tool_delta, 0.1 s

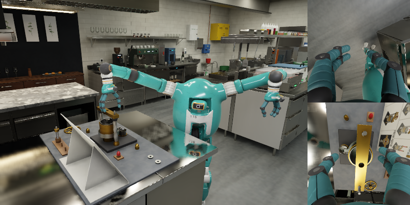R -257 397 1172, 11 99 -11, -68 -1 -73, 98, tips 0 -59 146, 12 56 147, -12 56 147. L 713 441 1176, 0 100 1, -98 0 -19, 40, tips 0 29 145, 12 -28 146, -12 -28 146. Base. Camera 658, 0 30 95, 100 0 0

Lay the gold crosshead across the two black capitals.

R543493521503496484487t500505500i500489499m500490500 L500500500500500500501t500500500i500500500m500500500 B500500500
